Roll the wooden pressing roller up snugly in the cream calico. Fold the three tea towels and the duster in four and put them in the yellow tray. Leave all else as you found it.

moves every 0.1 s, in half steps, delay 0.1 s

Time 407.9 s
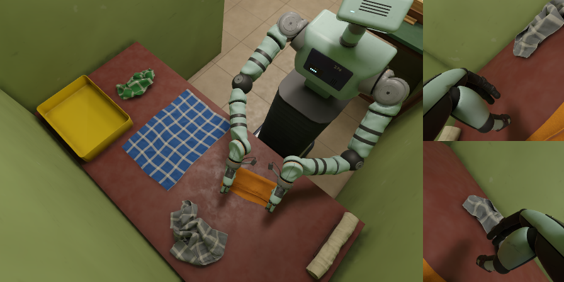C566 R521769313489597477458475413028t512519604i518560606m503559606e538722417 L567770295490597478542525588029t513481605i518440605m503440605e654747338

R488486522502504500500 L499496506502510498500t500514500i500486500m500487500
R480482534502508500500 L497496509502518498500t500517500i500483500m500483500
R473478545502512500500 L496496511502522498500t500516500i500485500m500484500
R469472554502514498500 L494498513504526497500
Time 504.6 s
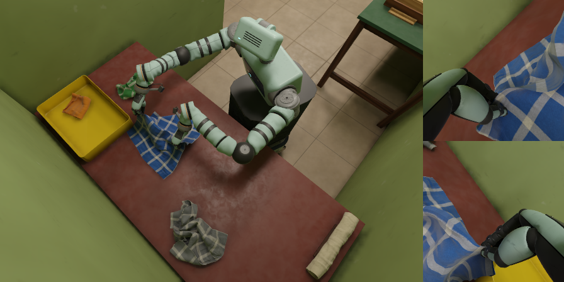C566 R422754396496600493448491415000t513532604i518539605m504536603e467746477 L466771364499600498550502587000t514469605i518458605m503461604e538732339

R508504513500510500500 L528458487496514503500
R510504512500510500500 L528460487496514503500
R510504512500510500500 L528462487496512503500
R510504510500508500500 L524468488496510503500
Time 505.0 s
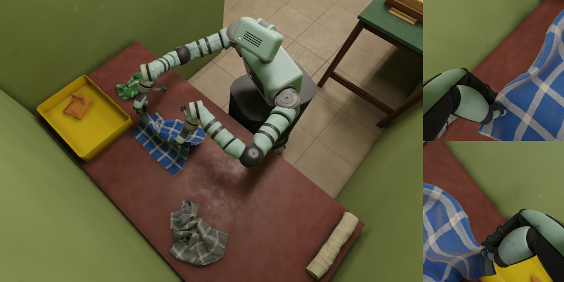C566 R424756399495600493441491419000t513532604i518539605m504536603e467748480 L472762361496600495558506581000t515469605i518458605m503461604e545728334

R508502509500506500500t504533481 L519476491498508500500
R505502507 L513482494498504500500
hold
L502494502
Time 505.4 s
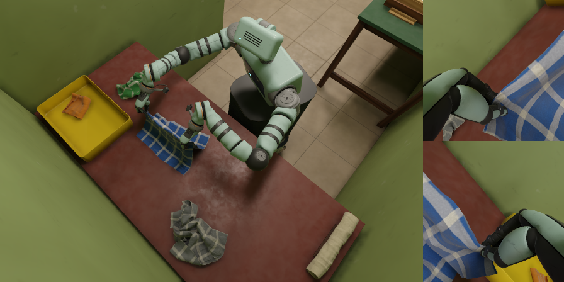C566 R425757400494600493438491422000t513532604i518539605m504536603e466750482 L476757358495600494563508577000t515469605i518458606m503462604e550726331

hold
hold
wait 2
R502492502 L502494502
R503480504e506482497 L504482501e503484504
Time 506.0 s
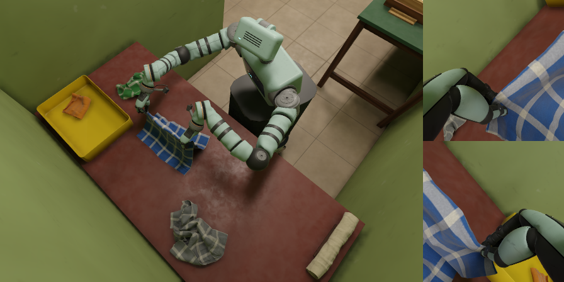C566 R425757400494600493438491422000t513532604i518539605m504536603e466750482 L476757358495600493563509577000t515469605i518458606m503462603e550726331

R505464503500502502500e512460498 L505464503e510456508
R507448503e518442499 L507450505498502502500e514438512
R507442505e519438495 L507442505e515436514
R503444504e521442492 L504444501e511442514
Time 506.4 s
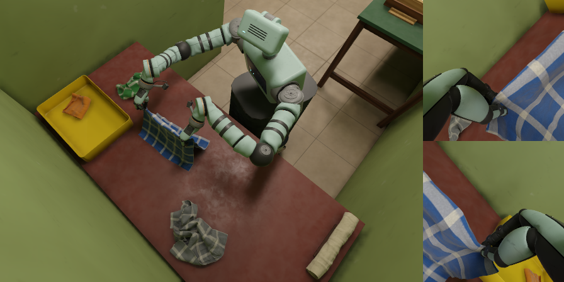C566 R426748401493600493437491423000t513532604i518539605m504536603e468742482 L477748359493600493564510577000t515469605i518458606m503462603e552716332

R500458502500500500500e521450492 L500458500e506456513
R500464500e519452495 L498464500e506460513
R500464500e519452495 L500464502e506460513
R502464502e519454493 L502464502e506464511
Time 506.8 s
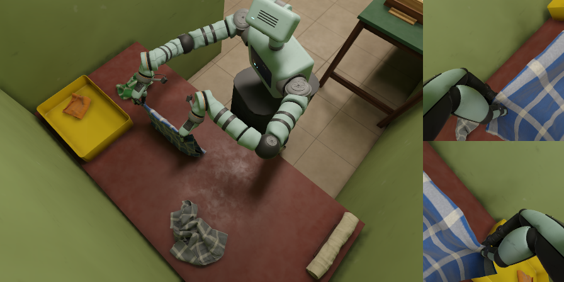C566 R425738400494600493437491423000t513532604i518539605m504536603e472729482 L476739359494600493564509577000t515469605i518458606m503462603e555704335

R503462504e519454491 L502462502e504464511
R501464504e521454490 L502462502e504464513
R500466502e522452488 L500462502500500500500e504462513
R500470500e522452486 L500470500e502466514
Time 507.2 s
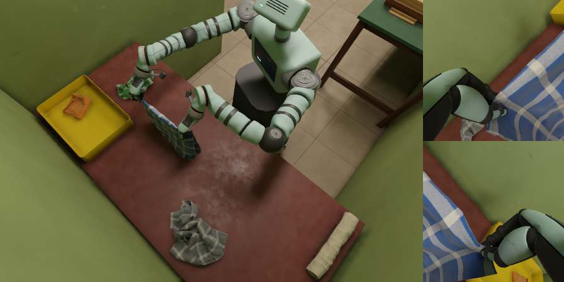C566 R425731401494600493437491423000t513532604i518539605m504536603e476719481 L476731359494600493564509577000t515469605i518458606m503462603e557695338

R500482500500500500500e520462486 L500482500e502476512
R500496502500500498500e512486488 L500494500502500498500
hold
L500500502
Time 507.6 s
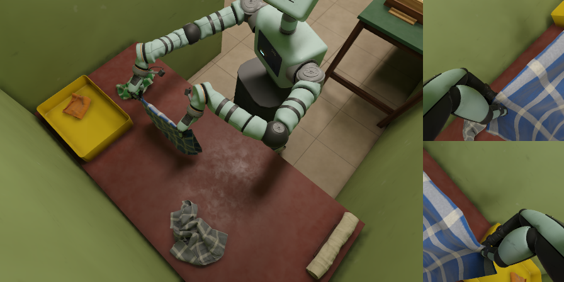C566 R425729400495600493437491423000t513532604i518539605m504536603e481712479 L476728358495600494564508577000t515469605i518458606m503462603e558688340

hold
R505492503
hold
hold
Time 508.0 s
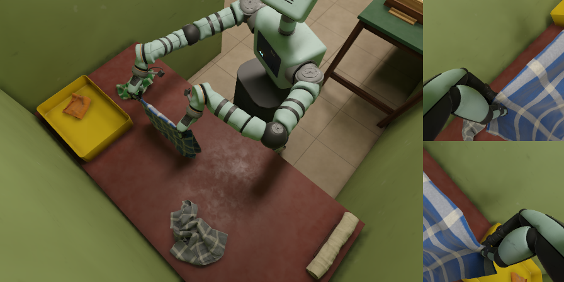C566 R425728400495600493437491423000t513532604i518539605m504536603e480713479 L476729358495600494564508577000t515469605i518458606m503462603e558689340

hold
hold
hold
hold
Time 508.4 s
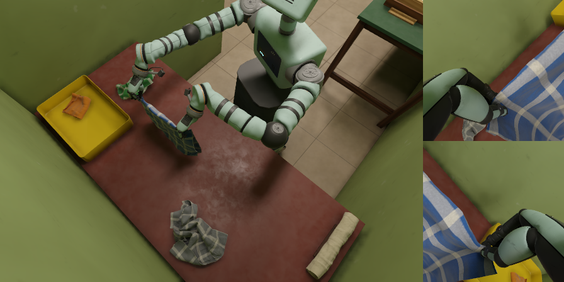C566 R425728400495600493437491423000t513532604i518539605m504536603e480713479 L476729358495600494564508577000t515469605i518458606m503462603e558689340

hold
L502494502
hold
hold
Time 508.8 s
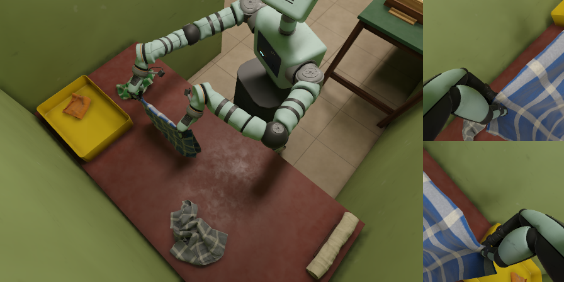C566 R425728400495600493437491423000t513532604i518539605m504536603e480713479 L476728358495600494564508577000t515469605i518458606m503462603e558689340

hold
hold
hold
hold
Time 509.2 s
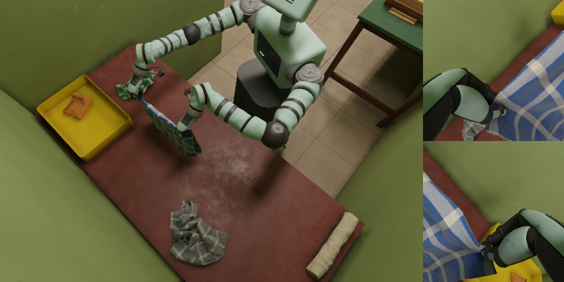C566 R425728400495600493437491423000t513532604i518539605m504536603e480713479 L476728358495600494564508577000t515469605i518458606m503462603e558689340

hold
hold
hold
hold
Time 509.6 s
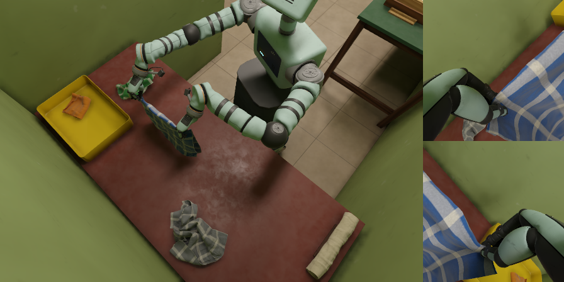C566 R425728400495600493437491423000t513532604i518539605m504536603e480713479 L476728358495600494564508577000t515469605i518458606m503462603e558689340

hold
hold
hold
hold
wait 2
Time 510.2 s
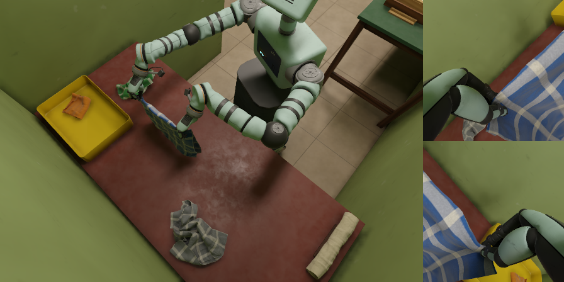C566 R425728400495600493437491423000t513532604i518539605m504536603e480713479 L476728358495600494564508577000t515469605i518458606m503462603e558689340

hold
hold
R503496506500504502500 L496496499498504502500
R502496510498510502500 L489494494497508505500
R501494516495516505500 L480494489495514505500
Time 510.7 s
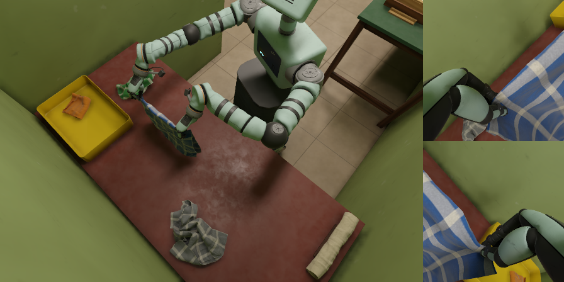C566 R425728401493600493435490425000t514532604i518539605m504536603e480713480 L474728357493600493566510575000t515469605i518458606m503462603e558690339

R501494520493520507500 L471494485493520507500
R504496522493524509500 L462494482492524510500
R506496521493526509500i495476485 L458494481492526510500
R505496519492528510500 L456496481490526512500
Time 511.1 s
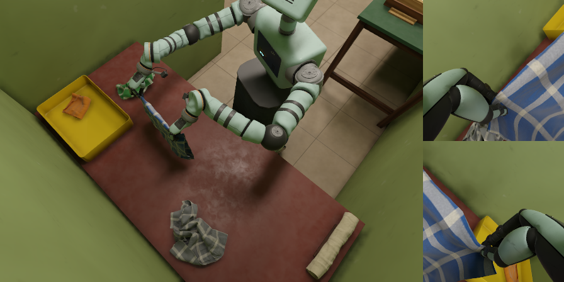C566 R425728404486599490425483436000t514532604i518539605m504536603e480717484 L467728354487599489575516564000t515469605i518457606m503463603e558692339

R507498517492528510500 L454498484490528514500
R509500517492528512500m501491495 L454498484492528514500
R511500516492528514500 L454500484492528514500
R511502514494528513500 L455502488495528515500
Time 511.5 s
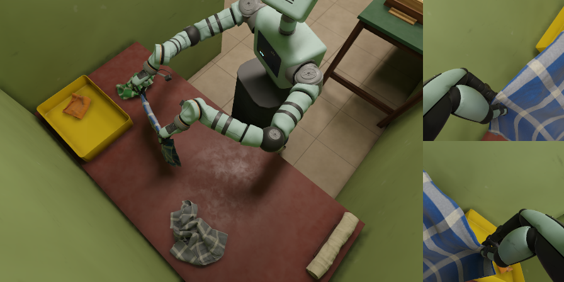C566 R426728408474596487414471458000t514531604i518539605m504535603e480725488 L455728349475596487586528543000t516468605i518457606m504464602e557698339

R510504512496528513500 L454502490495528515500
R512502508497526515500 L454502490495528515500m501506496
R511504506497526515500 L454504490497528515500
R509506507498526513500 L452504492497528515500
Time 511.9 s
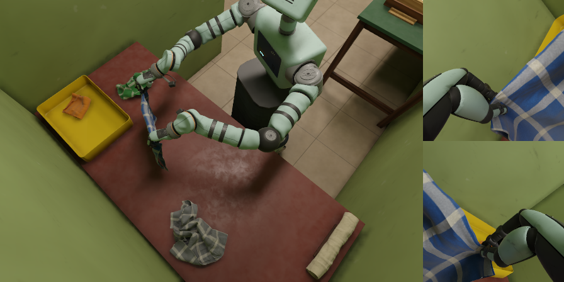C566 R427729410463592490411462475000t514531604i518539605m504535603e482728487 L445729347464593490589537525000t516467604i518456606m504465602e555701341

R509506505498526513500m501491495 L453506496497526515500
R511508502498526513500t504535480 L455508496498526514500t502465479i496527484
R513514504498524513500 L459512497498524513500
R521526504499514508500e513518492 L486520498500514510500i496528484e485514517
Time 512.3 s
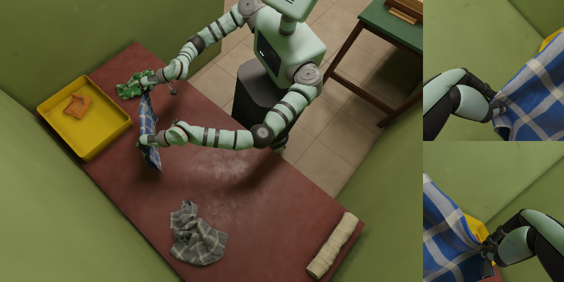C566 R429732411452588497412452495000t515531604i518540605m504534603e487734481 L433732345453588497588547505000t516465604i519455606m504465601e548705347

R531532505500506502500e513522502 L514530502
R537534504 L533534504
R539532503 L541532503
R541530501 L543530505
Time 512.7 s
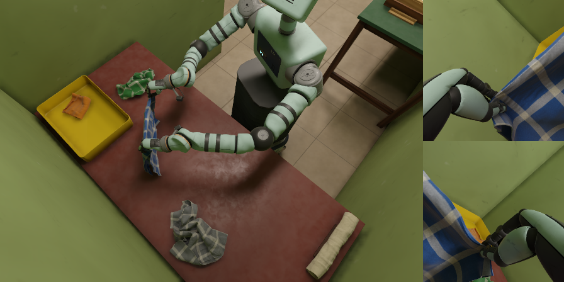C566 R436740411451587498413451497000t514531604i518540605m504534603e490740482 L438740345451587498587549503000t516465604i519454607m504465601e553709343

R541528503 L545528504i495530483
R543526505 L547526504
R545524504 L548524506m501505497
R547522504 L548520506500500498500
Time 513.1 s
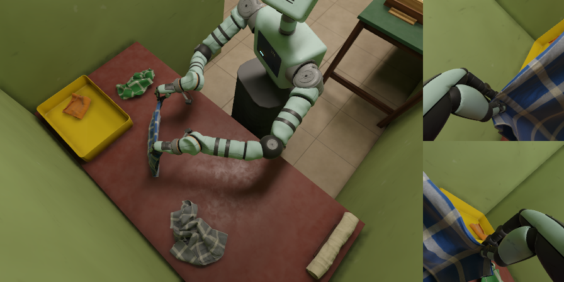C566 R444746411451587498413451497000t514531604i518540605m504534603e494746482 L446745345451587498587549503000t516464604i519454607m504466601e560713339

R547520502502500498500e520522499 L547520504
R545516502 L545518504
R539512503 L539512503500502498500
R529508503 L531506503
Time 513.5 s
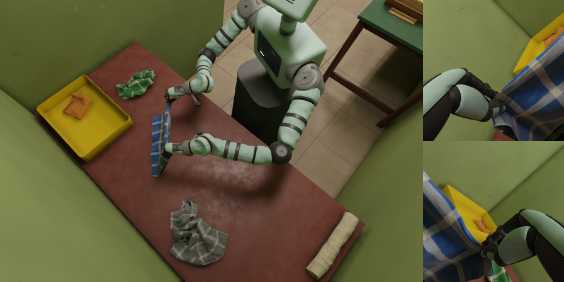C566 R454750412452588499412452497000t514531604i518540605m504534603e500752482 L456750345452587498587548503000t516464604i519454607m504466601e569718334

R519504505 L521502504t502467479
R511500504500500498500 L511500504
hold
hold
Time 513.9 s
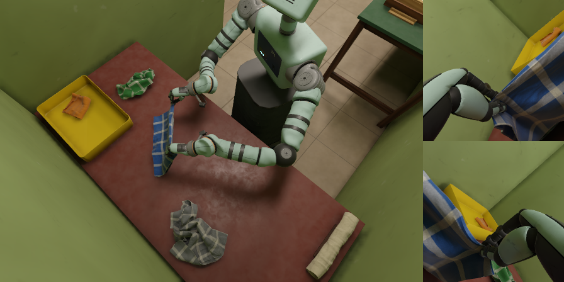C566 R458752412453588499412453497000t514531604i518540605m504534603e503755482 L460751346452588498588548502000t516464604i519454607m504466601e574719333

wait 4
L501496504
hold
hold
hold
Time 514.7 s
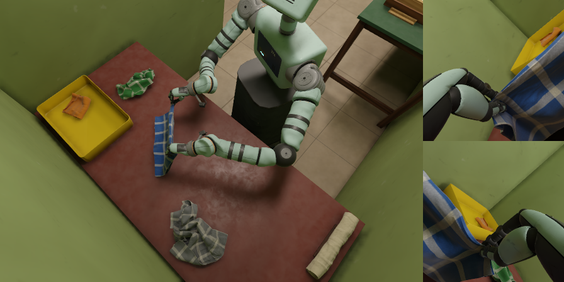C566 R458752412453588499412453497000t514531604i518540605m504534603e503755482 L460751346452588498588548502000t517463604i519454607m504466601e574719333

L503496504
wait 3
R509500503 L509500503
R517506503t502530484i496479487m501493495 L517506503t501472484i495527486m501503498
R527512503t502527487i496481489m501495496 L527512505500500498500t500476487i496525488m500502499
R535516504t501524489i497483491m501495497 L536514506t499478489i496523489m500501500
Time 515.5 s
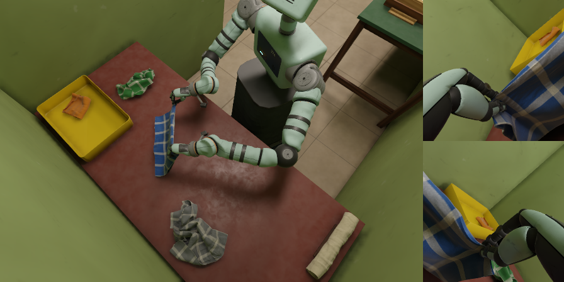C566 R460753412453588499412453497000t514531604i518540605m504534603e504756482 L462753346452588498588548502000t517463604i519454607m504466601e575719332

R541520503t501522491i497484492m501496498 L541520505t499480490i496521490m500501500
R543524503t501520491m501497498e523518502 L543526505502500500500t498481492i497521491m500501500
R543528503500502500500t501519492i497485492e521516504 L545528504t498483492i497520491
R543528503t500518493i497486493m501498499 L545528504t498483493i497519492
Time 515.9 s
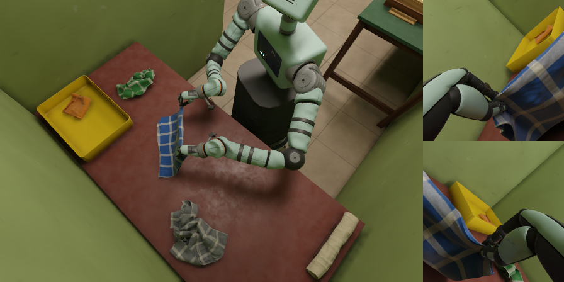C566 R469759412453588499412453497000t514531604i518541605m503534603e510760482 L471758346453588499588547503000t517464604i518454607m504465602e583723331

R543530503 L543530505t498484493
R543532505t500517493 L543532503
R543532503i496487494 L543532503t498485493m500500499
R541532503 L541532505
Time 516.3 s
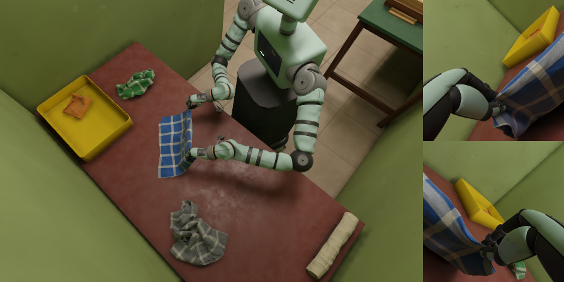C566 R480767412453588499412453498000t515531604i520541605m505536604e518766484 L482767347453588499588547503000t517464604i518454607m504465602e594729331

R539534503500500502500 L539534505500500502500
R539534503499500504500 L539534503499500504500i498518492
R539536503e516510509 L539534503499500504500t498485494
R537538504500500502500t499517493 L537536504
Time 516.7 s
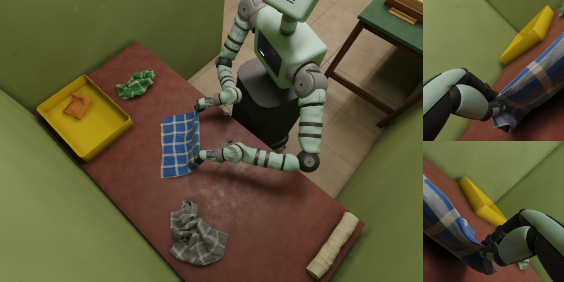C566 R488774413451587499413451498000t515530605i520540605m505535604e522768485 L490774347451587499587549503000t517463604i518453607m504465602e601734332

R531536503 L531536503500500502500
R525532502 L525532502
R516526501 L517524503
R511516502 L511516504
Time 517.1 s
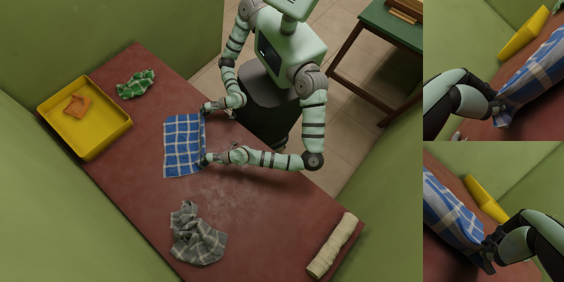C566 R494782413450587499413450498000t515530605i520540605m505535604e526770487 L496782347450587499587550503000t517463604i518453607m504464602e608739335

R505506503 L505508503m500501500
hold
hold
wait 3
R501498504
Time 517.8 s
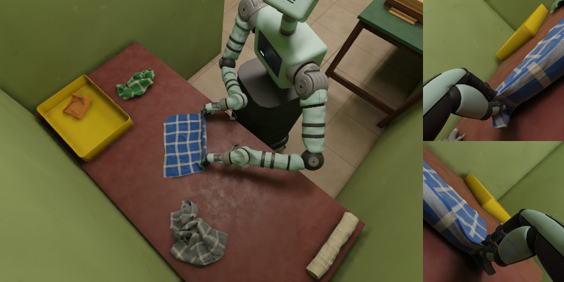C566 R495784413450587499413450498000t515530604i520540605m505535604e527771487 L497784347450587499587550503000t517463604i518453607m504464602e609741336

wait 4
Rt499515495i497491496m499499499 Lt498489495i498516494m500498501
Rt498503498i498502500m499509501 Lt497502499i499504498m499488503
Rt498490500i499516501m500524503 Lt496516501i500488500m499479503
Rt498486500i499520501m499525502 Lt496521501i500485499m499475503
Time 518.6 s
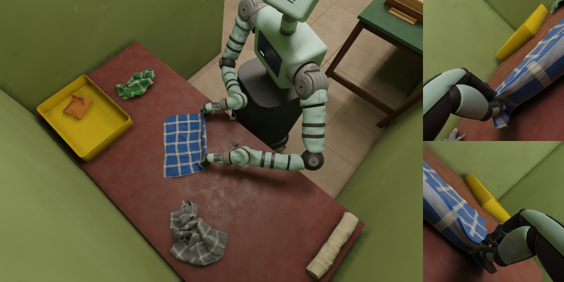C566 R495784413450587499413450498000t514530604i520542605m504540604e527771487 L497784347450587499587550503000t517464603i517451607m504461602e609741336

Rt499485501i499520500m499518500 Lt496522500i500484498m500479501
Rt499492500m499509499 Lt498511500i500492499m500489500
Ri499505499 Lt500503500i500498499m500496500
Ri499501500m500501500
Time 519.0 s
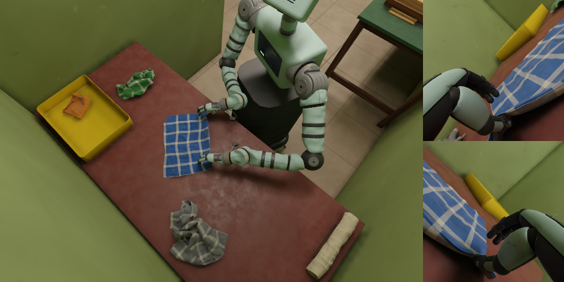C566 R495784413450587499413450498033t513516605i518562605m503562605e527771487 L497784347450587499587550503036t512485604i518436605m503437605e609741336

Li500501500
Lm500501500
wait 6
R502498502 L504496501500500498500
R507498503499500494500 L508498501499500492500
R513498502500500486500 L513498502500500486500
